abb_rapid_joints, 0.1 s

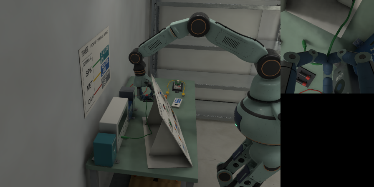R joints 3 52 69 0 64 -10, 567 -36 101, -20 0 -98, 97 12 -20, 0, tips 0 -8 133, 8 5 133, -6 4 132. Torso joints 297. Base. Camera 378 1297 797, 15 -89 -44, -99 -17 1
MoveAbsJ [3.3,52.2,68.9,-0.2,64.0,-10.0], vmax, fine, tool0;
g_MoveTo 0.4;
Set_thumb [0.0,-8.3,133.2];
Set_index [7.7,4.9,133.5];
Set_middle [-5.7,4.4,132.5];
Set_torso [296.9];
Set_base [0.0,0.0,0.0];

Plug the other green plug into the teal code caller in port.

MoveAbsJ [3.5,52.8,69.6,-0.2,61.9,-14.2], vmax, fine, tool0;
g_MoveTo 0.0;
Set_thumb [0.0,-3.2,130.0];
Set_index [1.6,0.9,128.9];
Set_middle [-0.6,0.2,129.0];
